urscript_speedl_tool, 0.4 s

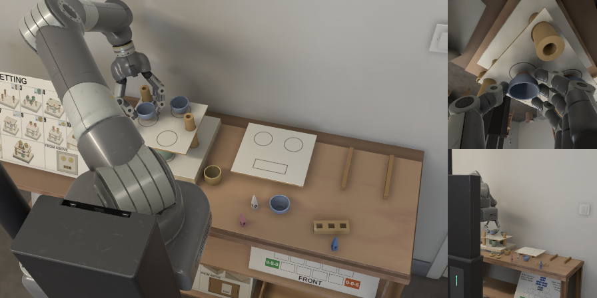R -317 1118 1086, 17 92 -37, 92 -1 40, 50, tips 0 -36 176, 30 29 178, 0 38 179, -30 30 177. Camera 1302, -6 77 63, 100 7 0

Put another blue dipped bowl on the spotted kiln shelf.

speedl(in_tool([0.010, 0.000, 0.023, 0.00, 0.00, 0.00]), a=5)
rq_move(195)
set_thumb([0.000, -0.011, 0.003])
set_index([0.000, -0.002, 0.000])
set_middle([0.000, 0.018, 0.002])
set_ring([0.000, 0.000, 0.000])
